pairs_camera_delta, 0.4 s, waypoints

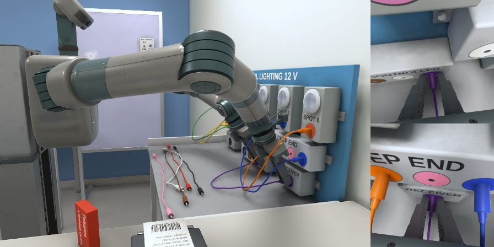R 334 185 846, 48 82 33, 20 26 -94, 20. L 298 152 1025, 51 84 18, 20 9 -98, 26. Base. Camera 388, 0 -98 -18

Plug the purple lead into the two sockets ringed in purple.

R: rotation rx=+0.0 ry=+0.1 rz=-0.2 grip=+6 | L: rotation rx=-0.2 ry=+0.1 rz=-0.2 grip=+1
